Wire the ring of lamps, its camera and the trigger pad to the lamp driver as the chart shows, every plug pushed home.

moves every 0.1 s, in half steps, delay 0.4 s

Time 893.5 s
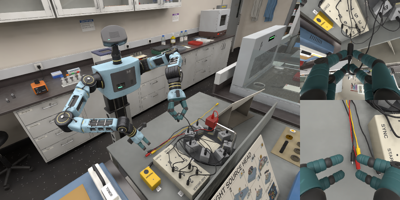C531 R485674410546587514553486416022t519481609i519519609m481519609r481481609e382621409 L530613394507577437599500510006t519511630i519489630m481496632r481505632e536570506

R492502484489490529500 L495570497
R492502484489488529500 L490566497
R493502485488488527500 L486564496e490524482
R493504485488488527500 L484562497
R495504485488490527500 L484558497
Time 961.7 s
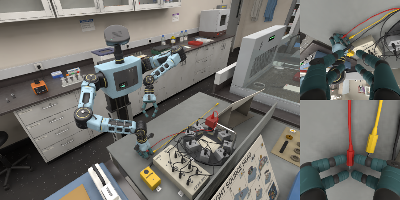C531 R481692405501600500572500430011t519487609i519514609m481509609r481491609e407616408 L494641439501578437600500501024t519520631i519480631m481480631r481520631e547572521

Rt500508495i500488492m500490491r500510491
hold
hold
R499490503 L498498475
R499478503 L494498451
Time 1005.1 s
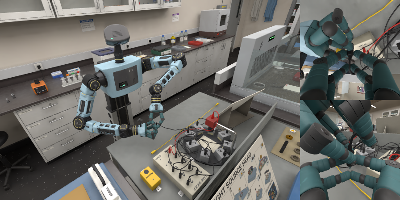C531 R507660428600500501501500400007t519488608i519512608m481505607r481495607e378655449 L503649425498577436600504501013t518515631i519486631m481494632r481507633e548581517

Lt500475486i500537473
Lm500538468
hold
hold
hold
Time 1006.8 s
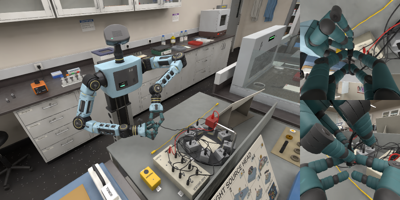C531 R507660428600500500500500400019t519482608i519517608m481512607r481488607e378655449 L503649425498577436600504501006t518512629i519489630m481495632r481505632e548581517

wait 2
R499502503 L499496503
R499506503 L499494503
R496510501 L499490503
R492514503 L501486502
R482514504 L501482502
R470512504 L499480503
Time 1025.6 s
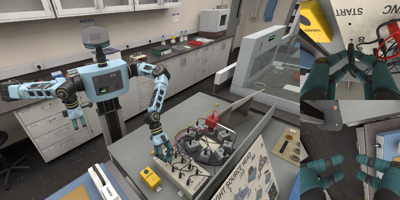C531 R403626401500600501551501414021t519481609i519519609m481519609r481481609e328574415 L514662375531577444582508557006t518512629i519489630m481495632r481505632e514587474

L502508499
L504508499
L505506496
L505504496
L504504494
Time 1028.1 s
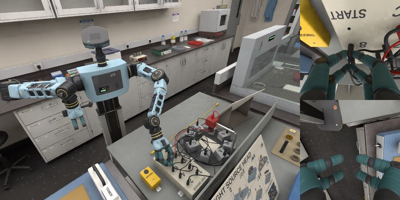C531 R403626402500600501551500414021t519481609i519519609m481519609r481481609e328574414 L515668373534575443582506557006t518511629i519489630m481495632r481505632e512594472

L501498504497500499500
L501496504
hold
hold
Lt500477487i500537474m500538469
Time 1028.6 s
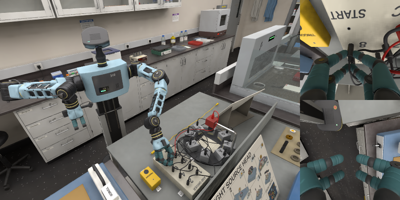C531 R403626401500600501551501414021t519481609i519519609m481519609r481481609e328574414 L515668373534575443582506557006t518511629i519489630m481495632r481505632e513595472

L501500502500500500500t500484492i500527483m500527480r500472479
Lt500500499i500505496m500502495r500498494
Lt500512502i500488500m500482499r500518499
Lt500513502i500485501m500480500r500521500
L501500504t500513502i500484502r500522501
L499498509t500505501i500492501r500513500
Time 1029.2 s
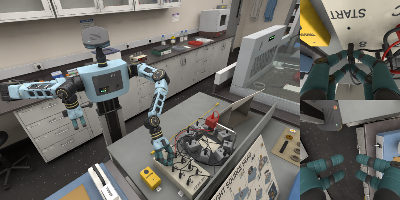C531 R403626401500600501551501414021t519481609i519519609m481519609r481481609e328574415 L515668373534575443582506556007t518512629i519489630m481495631r481505632e513594473

L496498514t500501500i500498500r500503500
L489498518i500501500
L485498524t500499500r500497500
L477494531
L475490538
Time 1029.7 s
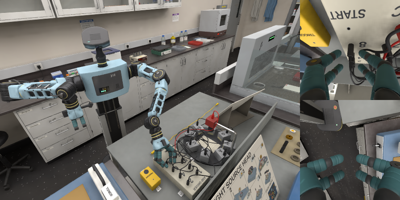C531 R403626401500600501551501414021t519481609i519519609m481519609r481481609e328574415 L515668374534575443582506556036t518526631i519474631m481476631r481528631e513594473

L474484541e513476513
L474476542
L478462541
L479452539
L486444534
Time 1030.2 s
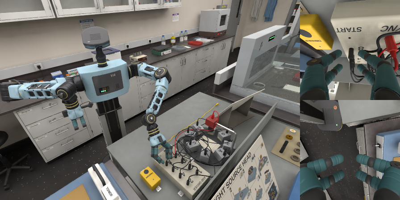C531 R403626401500600501551501414021t519481609i519519609m481519609r481481609e328574415 L510666380534574443582506556034t518525631i519475631m481475631r481525631e517591476

L492446526
L495462516
L499482509
hold
hold
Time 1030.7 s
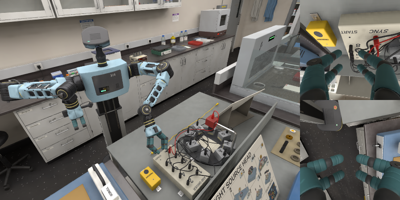C531 R403626401500600501551501414021t519481609i519519609m481519609r481481609e328574415 L505656388534574442582506556034t518525631i519475631m481475631r481525631e521583481

R532484495t500494500i500506500m500506500r500494500 L498486507t500495500i500505500m500504500r500495500
R565470486t500484508i500517509m500517509r500483509 L494470513
R588462481498502501500t500477519i500529522m500529522r500472522 L492448520m500504500e503468514
R595466482t500465520i500536520m500536520r500464520 L491434524t500497499i500505499m500504499r500496499e503460520
R597476482499502498500t500470513i500530513m500529513r500470513 L487422530t500499500i500501500m500502500r500499500e504456524
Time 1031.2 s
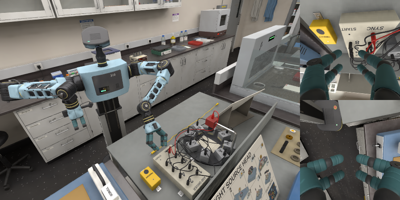C531 R404626401500600501551501414021t519481609i519519609m481519609r481481609e328574415 L505654389534575443582506556034t518525631i519475631m481475631r481525631e521582482

R597484480499502498500i500518504r500482504 L480422534502502499500e505460528
R598492477t500491500i500510500m500510500r500490500 L466446537502514499500e507468527
R599498479497502499500i500505499 L451478538501528497500e510484524
R595508481e593522475 L443500538503536497500
R581514483497502497500e572578457 L439508539503540497500
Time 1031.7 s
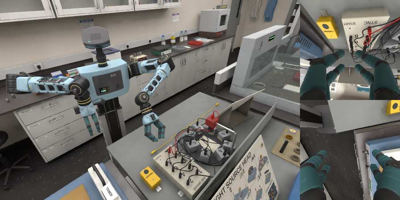C531 R424619397499600501550501413103t519439632i519559632m481559632r481441632e346563410 L503641393534575442582506556022t518519631i519481631m481480630r481520631e522575486

R549516488e542582461 L438510540504540499500
R516510492499502496500e516552478 L441510537504538499500
L456506527502528499500
hold
R499498504
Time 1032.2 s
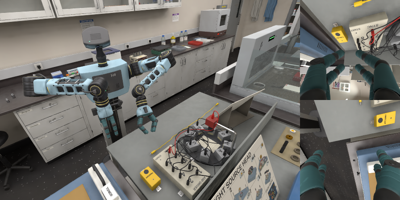C531 R444620392499600500549501413112t519434631i519566631m481565631r481435631e368565404 L491637402521575437593503536023t518520631i519480631m481480631r481520631e524571492

hold
hold
hold
hold
R495498504 L497498503
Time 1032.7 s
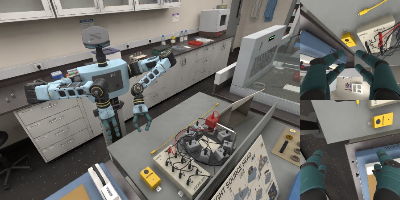C531 R445621392500600500549500413112t519434631i519566631m481565631r481435631e369572402 L484638405512575435598503521023t518520631i519480631m481480631r481520631e526571495

R493500504 L497498503
R495500504
hold
hold
B500503503
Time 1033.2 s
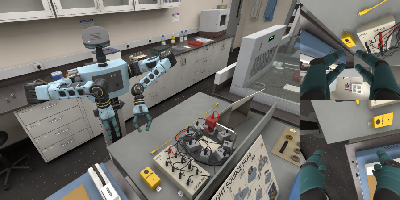C531 R445621392500600500549500413112t519434631i519566631m481565631r481435631e369572402 L484638405512576436598503521023t518520631i519480631m481480631r481520631e526571495

L499498503 B501513513
B501527528
B500539540
B500545546
B501543544
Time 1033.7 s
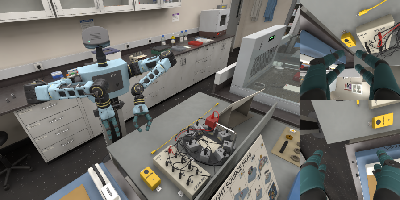C531 R446621392501600500549500413112t519434631i519566631m481565631r481435631e369572402 L485638406513576436597502522023t518520631i519480631m481480631r481520631e526571495

B501533534
L483498493501500497500 B500518518
hold
hold
hold
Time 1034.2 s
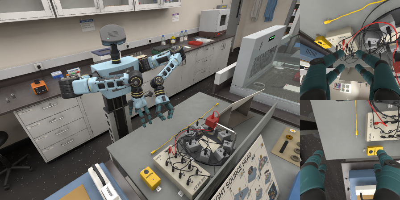C531 R485621412500600499562500422112t519434631i519566631m481565631r481435631e403572407 L521638432521575438593504537023t518520631i519480631m481480631r481520631e545571523

hold
hold
hold
hold
hold
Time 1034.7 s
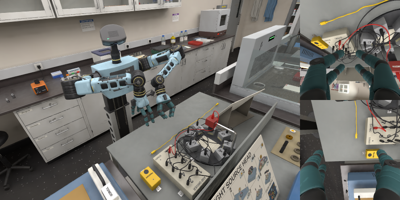C531 R485621412501600500563500423112t519434631i519566631m481565631r481435631e409572409 L521638432524576439592502538023t518520631i519480631m481480631r481520631e548571528

hold
hold
hold
hold
R499498503
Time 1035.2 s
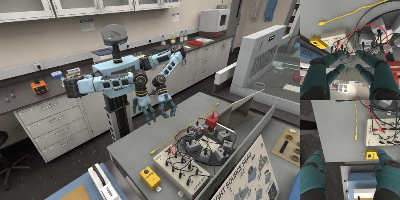C531 R486621413500600500563500423112t519434631i519566631m481565631r481435631e410572409 L522638433523576439592502538023t518520631i519480631m481480631r481520631e548571528

R492496496498504501500
R483492487496508499500
R473486477494514500500e478482503
R464478468491520499500e468474506
R452474459491526499500e457468510
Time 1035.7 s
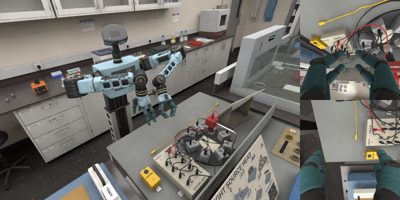C531 R486621413500600500563500423112t519434631i519566631m481565631r481435631e409572409 L522638434523576439592502538023t518520631i519480631m481480631r481520631e548571528

R439468451491532499500e447468512
R427464447490540497500e436466515
R416460446490546495500e425466521
R406460447491550492500e416470526
R397462452496554489500e407478531
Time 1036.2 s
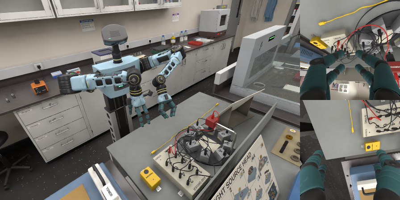C531 R479617406501600495551495414112t519434631i519566631m481565631r481435631e403568410 L522638433523576439592502538023t518520631i519480631m481480631r481520631e548571528

R392468461501558485500e400488534
R391476471506560479500e396502537
R397484484511560475500e397518539
R410496501518558471500e401536538
R427506516525554468500e408550535
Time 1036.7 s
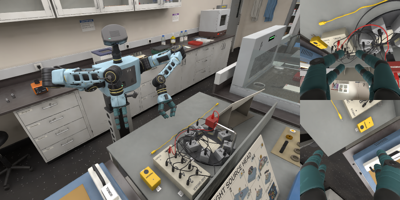C531 R459609393505599489515488402112t519434631i519566631m481565631r481435631e384561415 L522638433523576439592502538023t518520631i519480631m481480631r481520631e548571528

R451514529530546464500e417566530
R476520540534536463500e435580520
R503522554538526462500e454594507
R529516562537514460500e475598496
R546502542524494458500e498604482
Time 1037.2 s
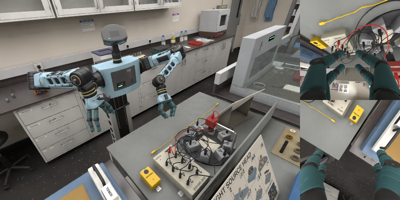C531 R439607391523597496469503405112t519434631i519566631m481565631r481435631e359567423 L522638433523576439592502538023t518520631i519480631m481480631r481520631e548571528

R558486510502476457500e525604466 Le499500498
R569474485481462458500e552600453
R587464481466452461500e579582441
R601462493462446469500e601558436
R609478522469444483500e609530440
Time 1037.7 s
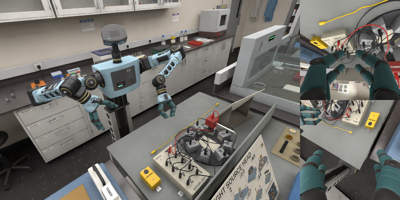C531 R443610401553584515465537414112t519434631i519566631m481565631r481435631e349589424 L522638433523576439592502538023t518520631i519480631m481480631r481520631e548571528

R605502553479442501500e605500448
R592520572482444515500e604480457
R576524576481448523500e598462465
R562524572478452529500e592450473
R548522562473456532500e586438479
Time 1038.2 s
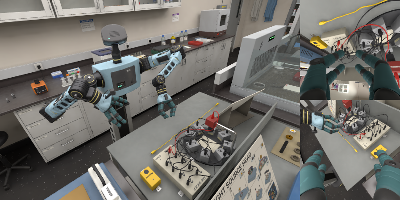C531 R464604400564573523510521403112t519434631i519566631m481566631r481435631e367606412 L522638433524576439592502539023t518520631i519480631m481480631r481520631e548571528

R538520549470460531500e577430491
R525516536469466532500e569426498
R515512525469472532500e556430504
R506508513470478529500e554432509
R501506504471484527500e540440512
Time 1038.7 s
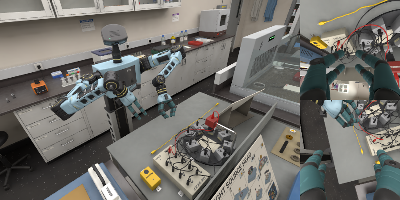C531 R480610416533590528547510412112t519434631i519566631m481566631r481435631e393594404 L522638433524576439592502539023t518520631i519480631m481480631r481520631e548570528

R497502499474488524500e534446514
R496500495477490518500e528454514
R496496495482494515500
R496496495487496511500e516474509
hold
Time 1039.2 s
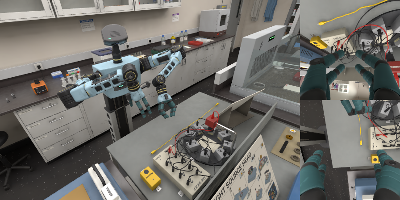C531 R481613419510599511560503420112t519434631i519566631m481566631r481435631e402581406 L522638433524576439592502538023t518520631i519480631m481480631r481520631e548571528

hold
hold
R496506501 L497498505500502500500
R497536499 L489498518500514500500
R500572494 L481496536502526499500
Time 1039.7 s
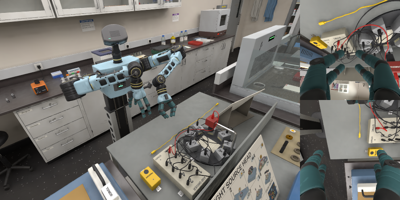C531 R481612417500600500563500422112t519434631i519566631m481566631r481435631e406574408 L522638433523576439592502538023t518520631i519480631m481480631r481520631e548571528

R501596491 L474496547502534499500
R501604491e497538491 L473496551502536499500
R499604490 L471496552504536499500
R499604490 L471496552504536499500
R499604490 L471496550504538499500
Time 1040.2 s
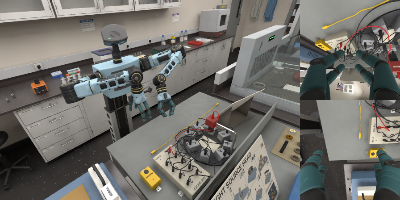C531 R481621416500600500563500422112t519434631i519566631m481566631r481434631e406576407 L520638437517576437596502529023t518520631i519480631m481480631r481520631e549571532

R499604490 L472496548502536499500
R501604489 L482496534502524499500
R501604489e512540498 L491498518
R500604487e515538499 L496500506
R498598488e515536501
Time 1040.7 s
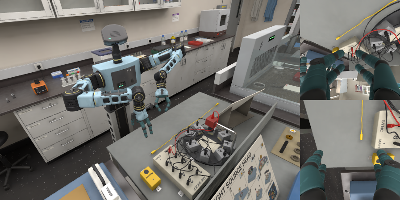C531 R481645413500600501563501422112t519434631i519566631m481566631r481434631e405586405 L513637448500577436600500500023t518520631i519480631m481480631r481520631e551572545

R497568492
hold
hold
hold
hold
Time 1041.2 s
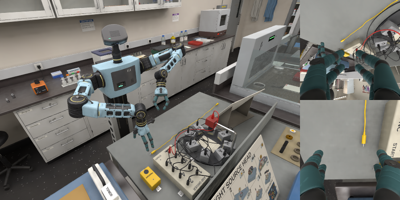C531 R482669411499600501563501422112t519434631i519566631m481566631r481434631e407595405 L511637451495577437600500493023t518520631i519480631m481480631r481520631e552572549

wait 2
L500500500
R500500500
hold
L499500503
hold
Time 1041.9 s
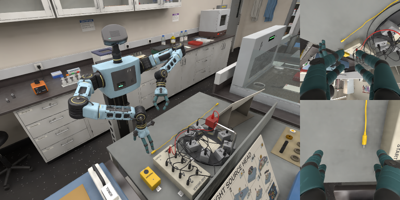C531 R482671410500600500563500422112t519434631i519566631m481566631r481434631e407596405 L511637451495578437600500493023t518520631i519480631m481480631r481520631e552572549

hold
R519492519510498509500
R536490532521498518500
R539502535521498518500
R528520526515498512500
R513534514508498506500
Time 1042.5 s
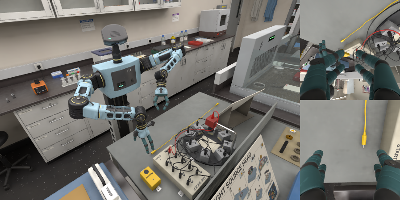C531 R482671410500600500563500422112t519434631i519566631m481566631r481434631e408597405 L512637451495578437600500493023t518520631i519480631m481480631r481520631e552572549

R503540508
R499540503500500500500
R497538503
R497532503
R494526506
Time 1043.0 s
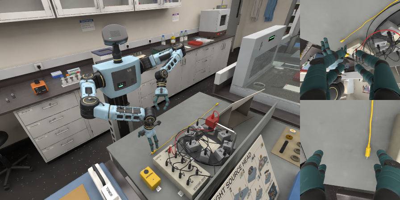C531 R488673416489599513563517424112t519434631i519566631m481566631r481434631e420600408 L512637451495578437600500493023t518520631i519480631m481480631r481520631e552572549

R492516509
R487510513
R484504516
R483502518
R484500520
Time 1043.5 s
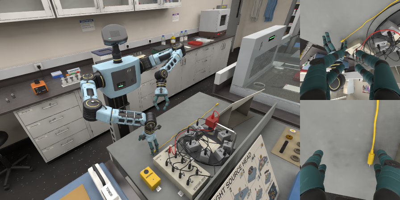C531 R488681417489598513563517424112t519434631i519566631m481566631r481434631e421604409 L512637451495578437600500493023t518520631i519480631m481480631r481520631e552572549

R484500520e490494497
R482498521e492492496
R482498521
R483494518
R486488515
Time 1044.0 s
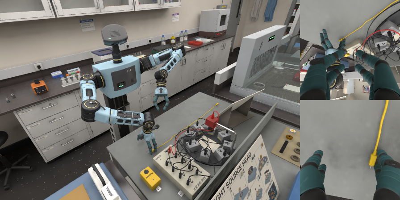C531 R485683420489599513563517424112t519434631i519566631m481566631r481434631e418605408 L512637451495578437600500493023t518520631i519480631m481480631r481520631e552572549

R489480512
R494470508
R497460503
R500456500
R500468500
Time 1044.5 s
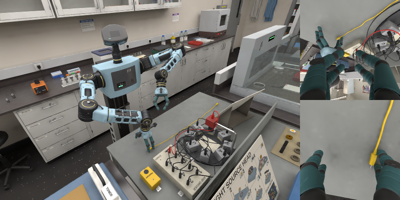C531 R482682424489599512563517424112t519434631i519566631m481566631r481434631e416603407 L512637451495578437600500493023t518520631i519480631m481480631r481520631e552572549

R498484501
hold
hold
hold
R499496496499500498500t500512500i500488500m500488500r500512500
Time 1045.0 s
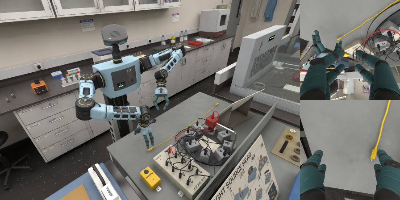C531 R481674425489599513563517424112t519434631i519566631m481566631r481434631e414600406 L512637451495578437600500493023t518520631i519480631m481480631r481520631e552572549

R497494492497500497500
R496492487495500497500t500510500i500489500m500489500r500511500
R496490487495500497500t500510499i500489499m500489499r500510499
R496490487494500496500t500511499i500489499m500489499r500511499
R496492487t500511494i500489493m500489493r500511494
R496492487496500495500t500514486i500486487m500487487r500513487
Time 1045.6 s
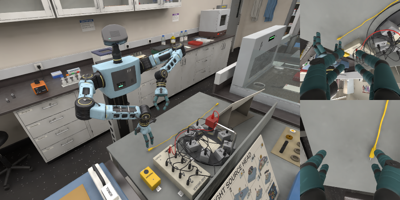C531 R481673424490599512563516424098t519443632i519558632m481557632r481443632e414600406 L512637451495578437600500493023t518520631i519480631m481480631r481520631e552572549

R497492486494500496500t500516483i500484483m500484483r500516483
R497490486494500496500t500512486i500486486m500486486r500514485
R496490487495500497500t500509490i500490489m500490489r500510489
R496490487495500497500t500508495i500492493m500492493r500508493
R496492487495500497500t500508497i500492496m500492496r500508496
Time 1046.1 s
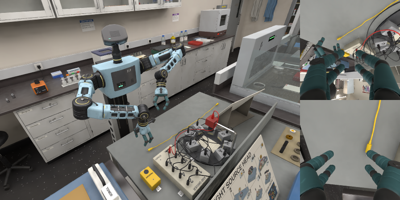C531 R481672420492599509564512424064t519461625i519541626m481541626r481459626e411598406 L512637451495578437600500493023t518520631i519480631m481480631r481520631e552572549

R497494486496500495500t500504499i500497498m500497498r500503498
R498494488496500495500t500501500i500498500m500498500r500502500
R496496489497500497500t500502499i500496498m500496498r500504498
R497498491497500499500t500501500i500497500m500497500r500503500
R499500490497500499500t500503499i500496498m500496498r500504498
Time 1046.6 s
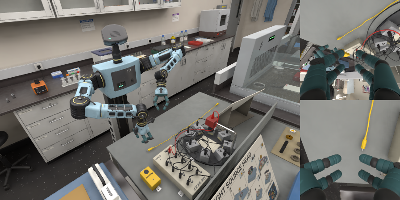C531 R480670417495600505564507423029t519478609i519523609m481523609r481477610e409597405 L512637451495578437600500493023t518520631i519480631m481480631r481520631e552572549

R499500490497500497500t500500501i500501501m500500501r500500501
R499500490495500497500i500500501m500500501r500500501
R499502492
R499504492497500497500
R500506494e500498500
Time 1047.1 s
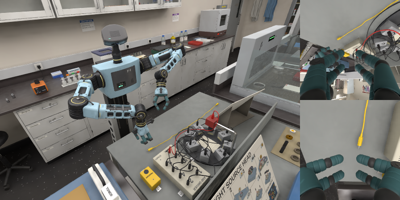C531 R480669414498600502564503423021t519481608i519519608m481519608r481481608e407597405 L512637451495578437600500493023t518520631i519480631m481480631r481520631e552572549

R500508494e504498501
R501510496
R501512497
R501514497
R503514497
